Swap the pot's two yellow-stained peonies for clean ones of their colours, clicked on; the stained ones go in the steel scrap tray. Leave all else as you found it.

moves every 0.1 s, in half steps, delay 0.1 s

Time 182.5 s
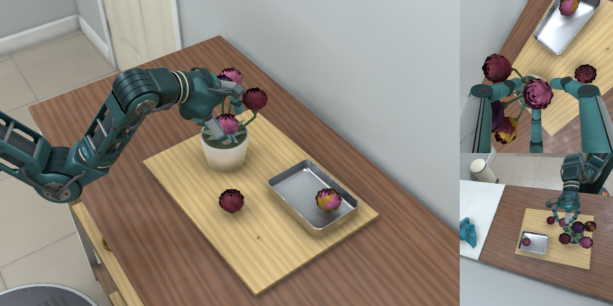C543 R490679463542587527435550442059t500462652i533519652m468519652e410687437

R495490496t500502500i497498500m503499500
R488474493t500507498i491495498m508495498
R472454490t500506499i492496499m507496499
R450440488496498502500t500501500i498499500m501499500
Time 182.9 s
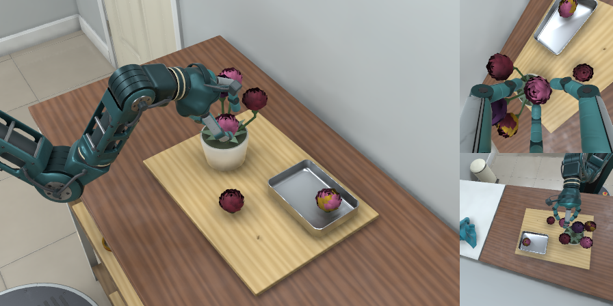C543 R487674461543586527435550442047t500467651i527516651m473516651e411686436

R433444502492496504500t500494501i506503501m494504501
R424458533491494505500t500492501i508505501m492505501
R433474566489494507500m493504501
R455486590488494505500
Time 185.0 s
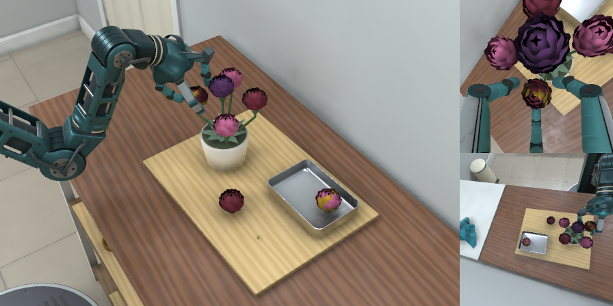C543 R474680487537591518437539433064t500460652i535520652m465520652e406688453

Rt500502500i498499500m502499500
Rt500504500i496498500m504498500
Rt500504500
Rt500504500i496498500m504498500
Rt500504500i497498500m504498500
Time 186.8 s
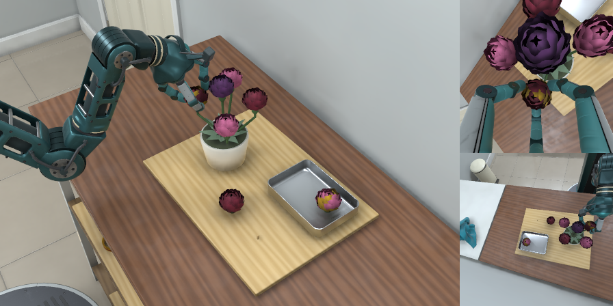C543 R474678487537591519437539433042t500470652i525515652m475515652e408687453

R487448469502502501500
R480448442
R479454418502502504500
R488458407502504504500
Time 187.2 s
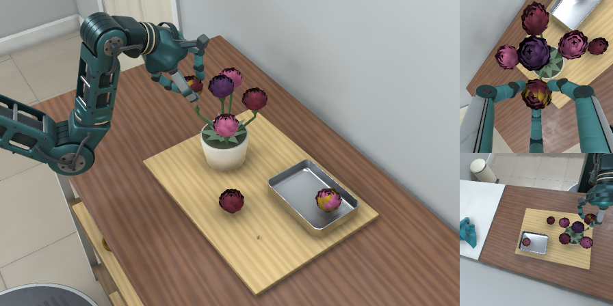C543 R471667477537591519436539434042t500470652i525515652m475515652e415682448

R502462403502504504500
R525472409502504504500
R550484420502504504500
R572506437503504503500
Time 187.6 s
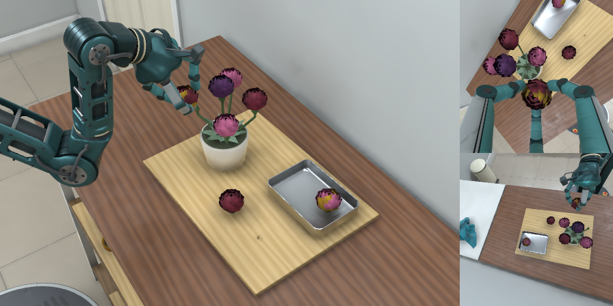C543 R474660457535592519433539436042t500470652i525515652m475515652e421675434

R582526454503504503500
R586544467502506501500
R586556480502506501500
R584564486502506501500
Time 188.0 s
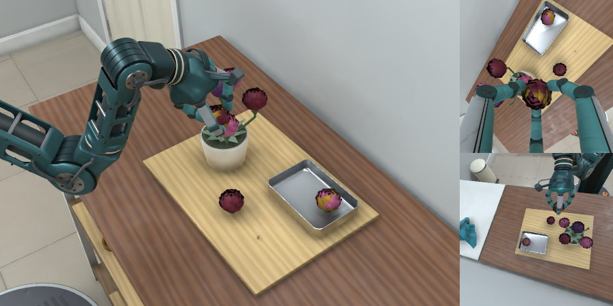C543 R491666448533592520430538439042t500470652i525515652m475515652e422674430

R580568491503504500500
R578570494503504500500
R577570498502506501500
R576572503
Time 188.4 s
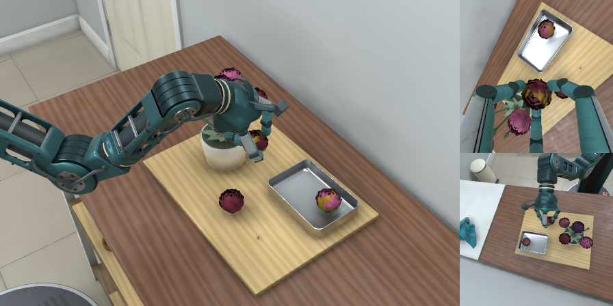C543 R508681446531593521427538443042t500470652i525515652m475515652e424671430

R573574503501504498500
R568570502501504498500
R561560501
R546544501501502498500
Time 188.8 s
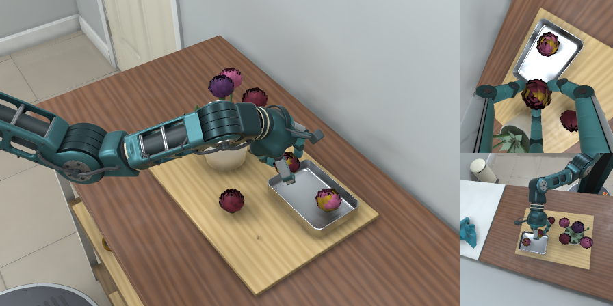C543 R524696446530593522425537445042t500470652i525515652m475515652e430662430

R529528503
R513514503
hold
hold
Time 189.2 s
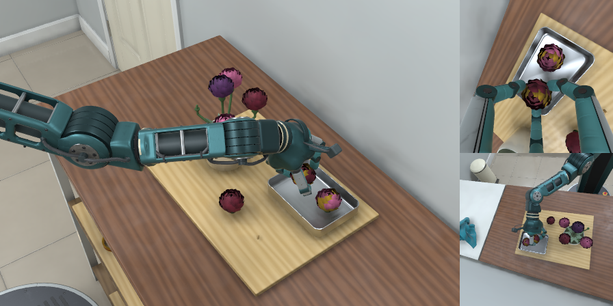C543 R529701446531593522425538446042t500470652i525515652m475515652e432657430

hold
R502502501
R502510501e500510500
R500524500e500526500
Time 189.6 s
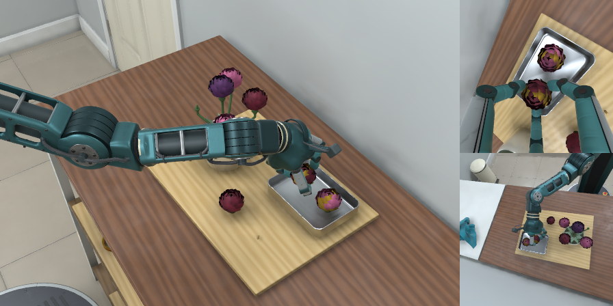C543 R529702446531592522425538446042t500470652i525515652m475515652e432657430

R500538500i478486489m522486489e500540500
R500540500e500540500
R500530500e500532500
R500514500
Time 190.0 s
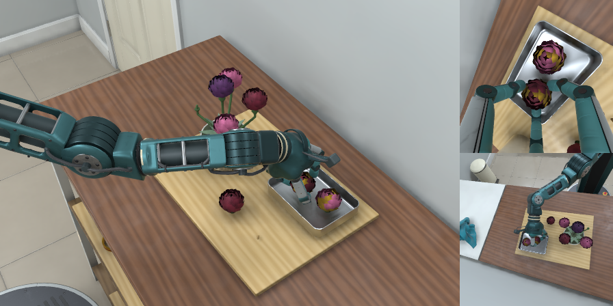C543 R529709446531592522425538446042t500470652i525515652m475515652e432665430

Ri478486489m522486489
Ri478486489m522486489
Ri478486489m522486489
Ri478486489m522486489
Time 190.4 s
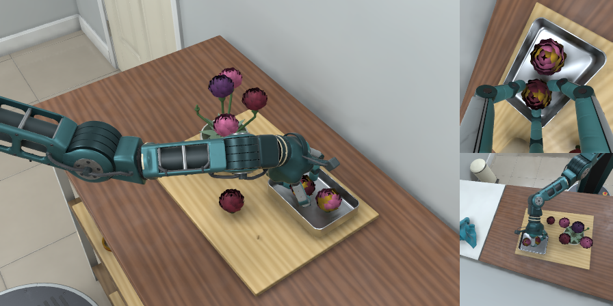C543 R529710446531592522425538446042t500470652i525515652m475515652e432665430

Rt500514495i483489492m517489492
Rt500505499i494496498m506496498
Rt500499500i501500500m499500500
Rt500499500
R500502500t500498500i501501500m499501500
Rt500498500i502501500m498501500
Rt500497500i503502500m497502500
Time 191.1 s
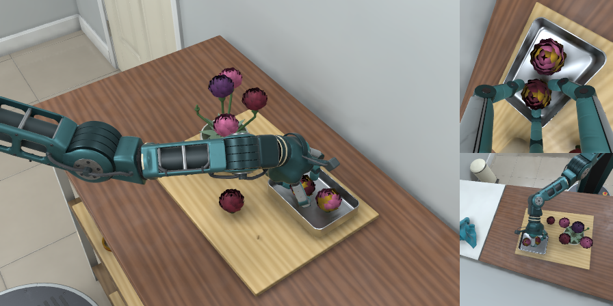C543 R529710446531592522425538446047t500467652i527516652m473516652e432666430

hold
Rt500498500i503502500m497502500
hold
Rt500499500
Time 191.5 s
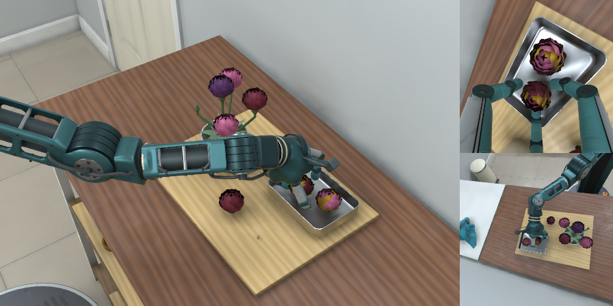C543 R529710446531592522425538446054t500464652i531518652m469518652e432666430

Rt500499500
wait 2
R494484498m499500500
R489466494t500497500i503502500m497502500
R473450488498500499500t500496500m496502500
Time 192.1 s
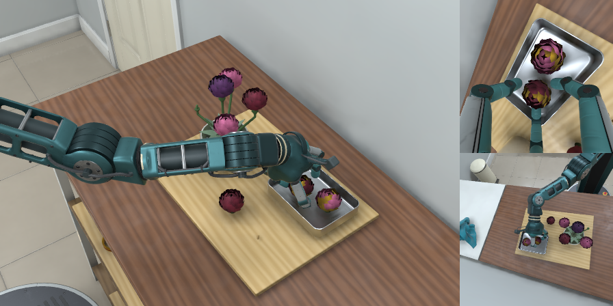C543 R528707446531592522425538446057t500463652i532518652m468518652e431667430

R456444484497500497500
R431458483495500496500
R413478483494500498500
R405490484493500496500
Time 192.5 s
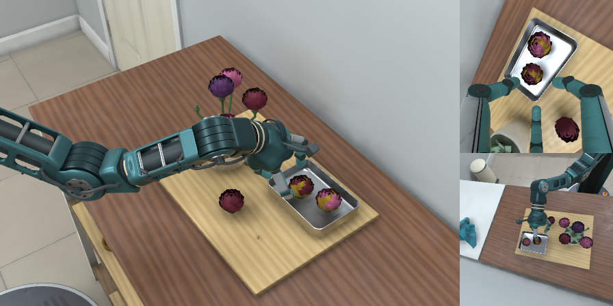C543 R515698442534592519426539445063t500460652i534520652m465520652e423681429

R403490483493500496500
R406492482493500496500
R410492483494500498500
R426498489496498499500
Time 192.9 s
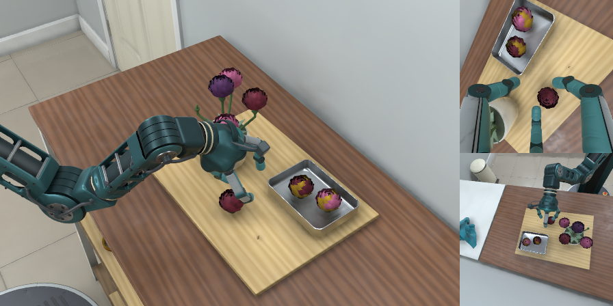C543 R494695438538591514428539443064t500460652i534520652m465520652e411694428

R447506492497498500500
R473512496
R493514499
hold
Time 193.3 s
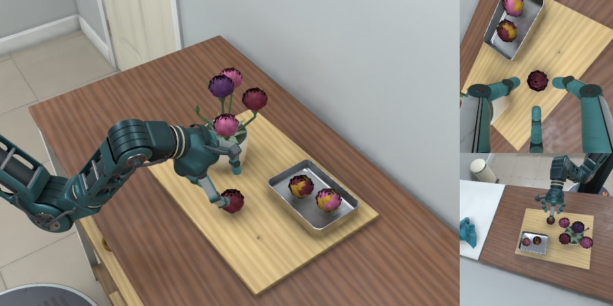C543 R487697437539591513428539442064t500460652i534520652m465520652e406698428

hold
R500500500
hold
R500502500
R504516501
R507532504
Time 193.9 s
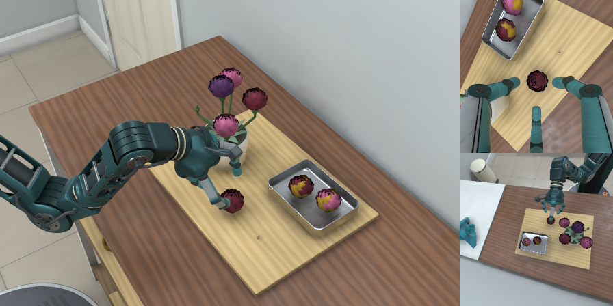C543 R487698437538591513428538442064t500460652i534520652m465520652e406698428

R513544506
R516548506501502498500
R515542504
R510530503
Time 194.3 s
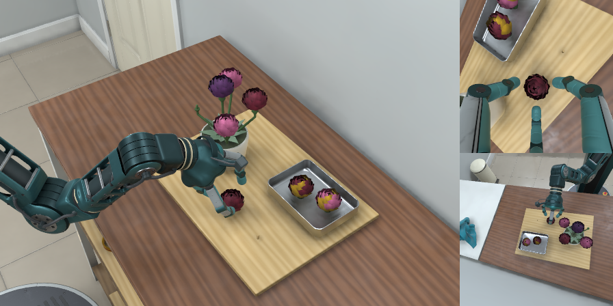C543 R490708438538591513428539443064t500460652i534520652m465520652e403701429

R506514502
hold
hold
Rt500502500i499499500m502499500
Rt500505500i496498500m504498500
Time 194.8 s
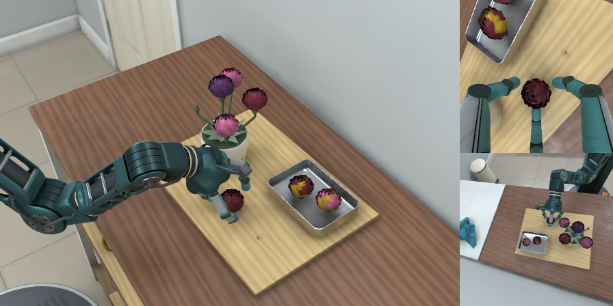C543 R491710438539591513428539443063t500460652i534520652m465520652e402701429

hold
Rt500505500m504498500
Rt500505500i497498500m504498500
Rt500505500i497498500m504498500
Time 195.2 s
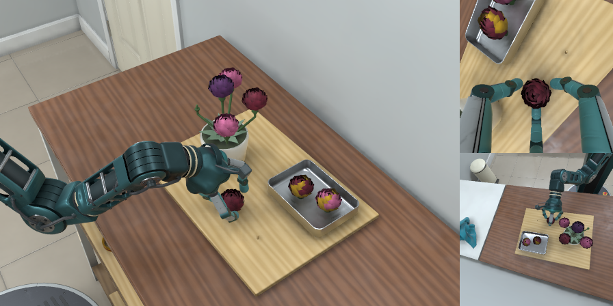C543 R491710438539591513428539443053t500466652i530518652m470518652e402701429

Rt500505500m504498500
Rt500499500i497498500m504498500
Rt500499500i497498501m500500501
Rm499500500
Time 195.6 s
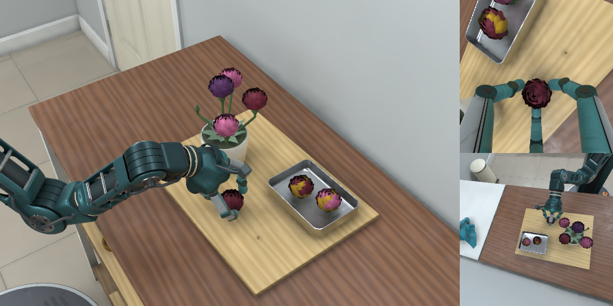C543 R491710438539591513428539443048t500467653i528516652m472516653e402701429

Rt500508498i493496498m508495497
Rt500516495i484491493m518490492
Rt500522492i477487488m526485488
Rm524486488
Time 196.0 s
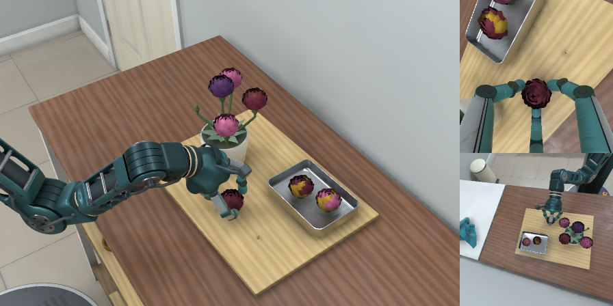C543 R492710438539591513428539443044t500470652i525515652m473515652e402701429

hold
hold
R500484500
R496466502
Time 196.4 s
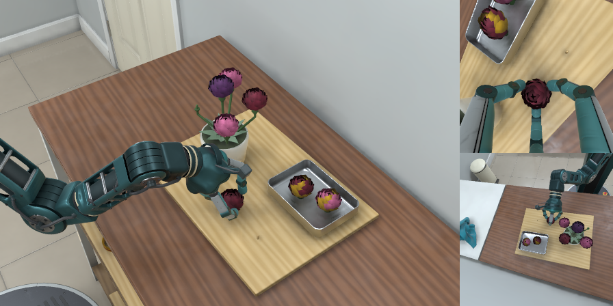C543 R492709439539591513428539443043t500470652i525515652m474515652e403701429

R476454504498498499500
R453448510500496500500
R431450524499494502500
R421452539499494502500
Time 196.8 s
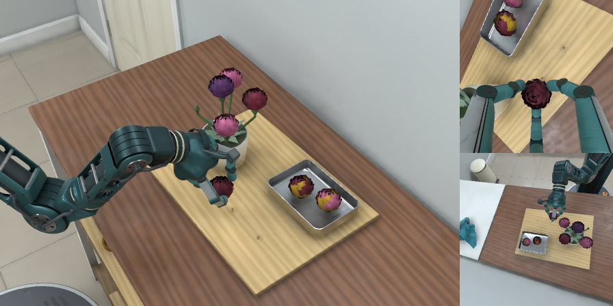C543 R482699441539591514430539441043t500470652i525515651m474515652e403701430

R430452557500494500500
R444448571502492501500
R464444582500492503500
R482444588500492503500
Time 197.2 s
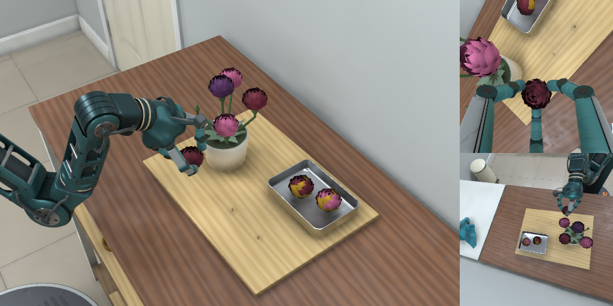C543 R470687455538591515433539437043t500470652i525515651m474515652e405700436

R496446593500492503500
R508448594500492500500
R515448592500494500500
R517454586500494500500
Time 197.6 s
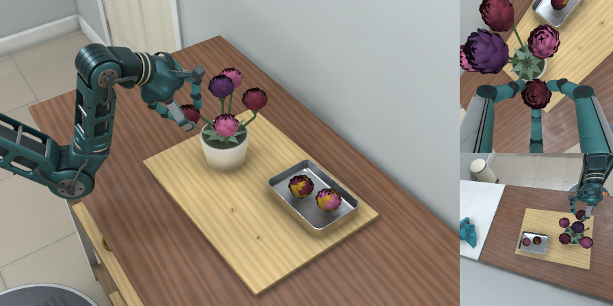C543 R471676475537591517436538434043t500470652i525514651m474515652e414691449

R517476568
R512500549
R507512524
R502514507
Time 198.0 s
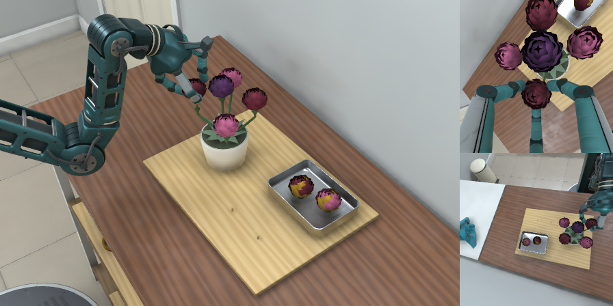C543 R474674486536592517437538433043t500470652i525514651m474515652e415688456

R500510500
hold
R500500500500498500500
hold
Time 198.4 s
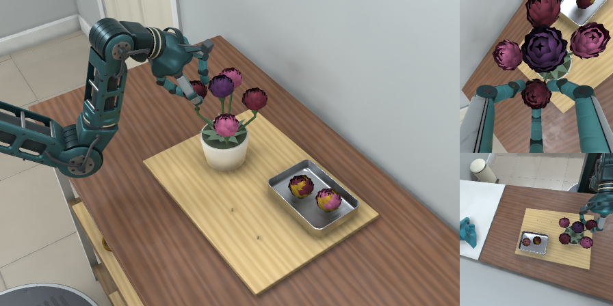C543 R474675486536591518437538432043t500470652i525514651m474515652e414689456

hold
hold
R500500500503500500500
R500502500
R501502498506500499500
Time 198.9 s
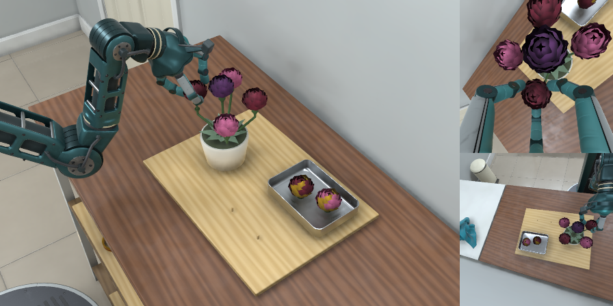C543 R474676486536591519437539433043t500470652i525514651m474515652e414689455

R501502498506500499500
R498504499
R498508499
R500510500
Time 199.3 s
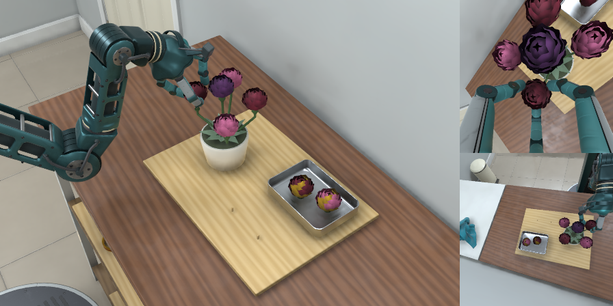C543 R474677486537591521437541434043t500470652i525514651m474515652e413691454

R500512500
R500512500t500521491i479488490m524487489
R500512500
R500510500
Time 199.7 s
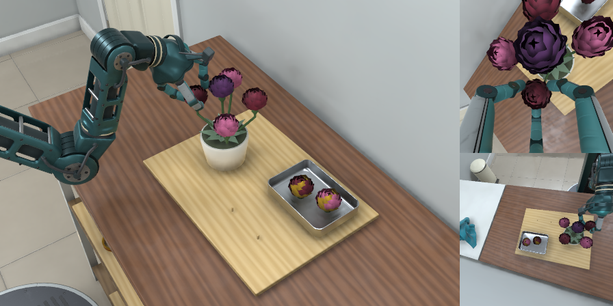C543 R474679486537591521437541434043t500470652i525514651m474515652e412692454

R500512500
R500516500
R500522500
R502526501m523488489
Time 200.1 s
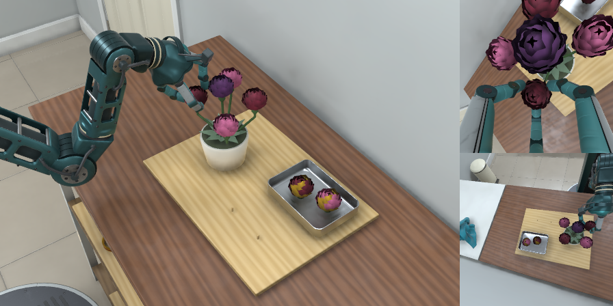C543 R474679486538590522438542434043t500470652i525514651m474515651e411693453

R502502501500500500500
R502500501499500502500t500520492i479488490m523487489
hold
hold
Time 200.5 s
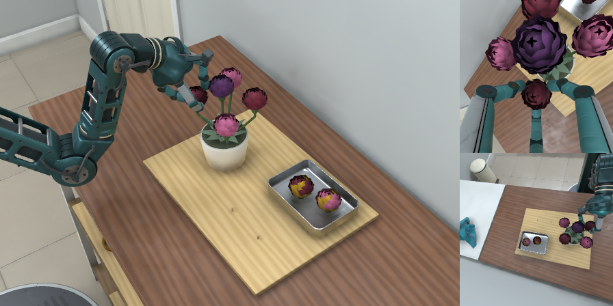C543 R474679486538590522438542434043t500470652i525514651m474515651e411693453

hold
hold
R500498500500500503500
R500494500
R500494500
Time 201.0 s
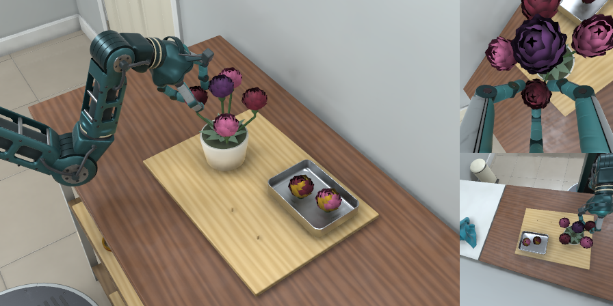C543 R474679486536591522437541434043t500470652i525514651m474515652e412692453

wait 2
Rt500510497i489494496m513493496
Rt500500499i499500500m501500500
Rt500499500i501500500m499500500
Rt500498500i501501500m499501500
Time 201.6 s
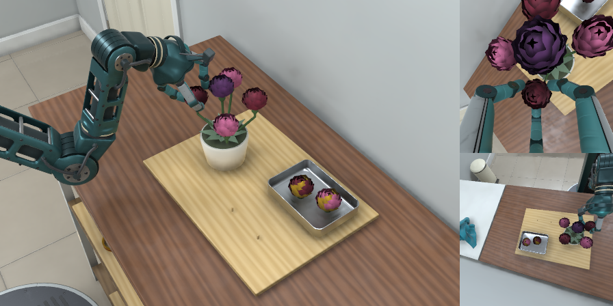C543 R474679486536591522437541434046t500468652i527515652m472516652e412692453

Rt500498500i501501499m499501499
Rt500497500i502501499m499501499
Rt500495500i505503500m496502500
Ri505503501m496503500
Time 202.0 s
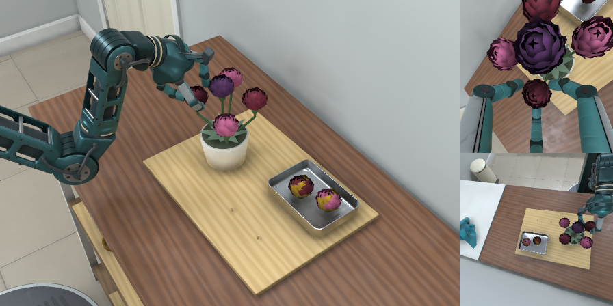C543 R474678486537590522437541434052t500465652i529517651m470517652e412692454

R500500500t500497500
hold
R496490499
R488472493
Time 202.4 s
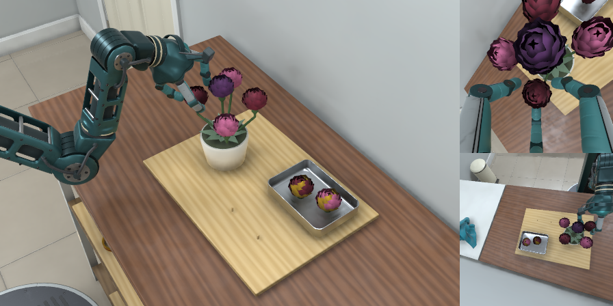C543 R473678486536591522437541434059t500462652i533519652m467519652e412691454

R479450488t500494500i505503500m495503500
R471432484t500488500i510506500m490506500
R471430484t500484500i514508500m486508500
R477446487t500482500i516509500m484509500
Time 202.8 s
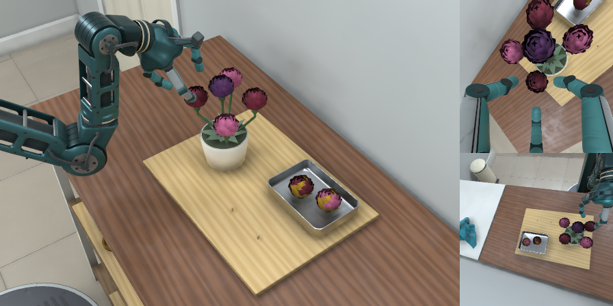C543 R468665483537590522438541434079t500452652i541524653m459524652e419684454

R486466491t500482500i517510500m484509500
Rt500482500i517510500m484509500
Rt500483500i517510500m484509500
Rt500481500i516509500m484509500
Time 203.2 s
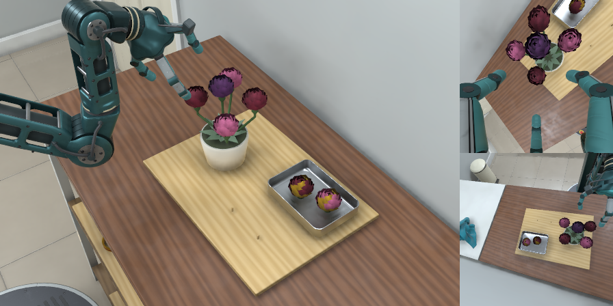C543 R466660482537591522437541434124t500429653i561535653m439535653e422680454

Rt500489501i512507500m488507500
Rt500492500m493504500
Rt500496500i502501500
Rt500498499
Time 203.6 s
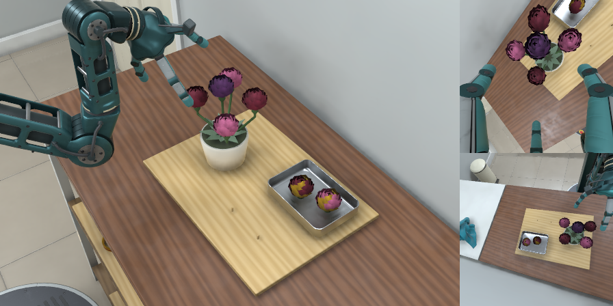C543 R466661482536591522437541434148t500416653i573542653m427542652e422680454

hold
Rt500501500
hold
hold
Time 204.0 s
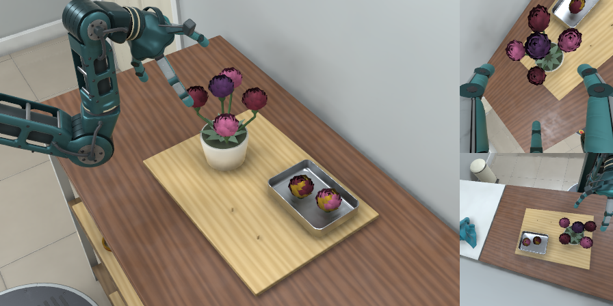C543 R466661482536591522437541434148t500415652i573542653m427542653e422680454

hold
hold
hold
hold
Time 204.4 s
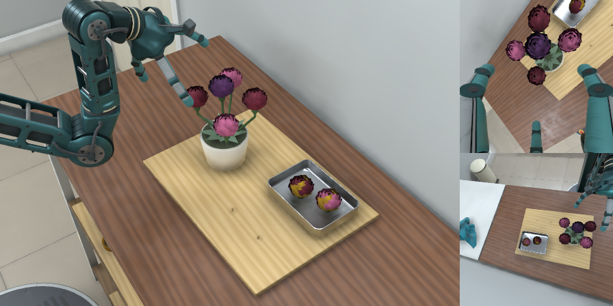C543 R466661482536591522437541434148t500416653i573542653m427542653e422680454

done
